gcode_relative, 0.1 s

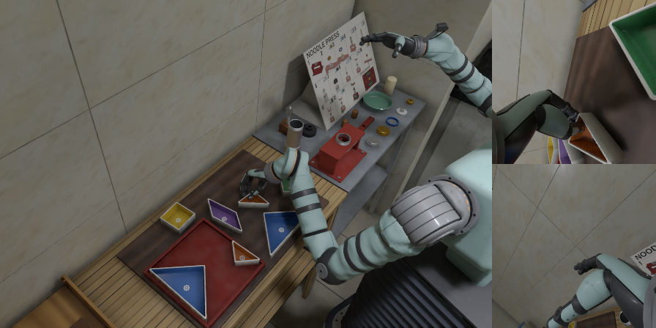R 492 -52 432, -20 98 7, 98 20 1, 81, tips 13 -10 103, 18 89 104, 3 90 105. L 503 345 42, -11 46 -88, -98 -18 3, 0, tips 13 -34 104, 17 -45 106, 3 -45 105. Base. Camera -125 819 1015, 55 -40 -73, -55 -83 4

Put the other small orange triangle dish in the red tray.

T2 G91 G1 X-0.4 Y0.9 Z13.3 A0.0 B0.0 C-0.5 S0.0
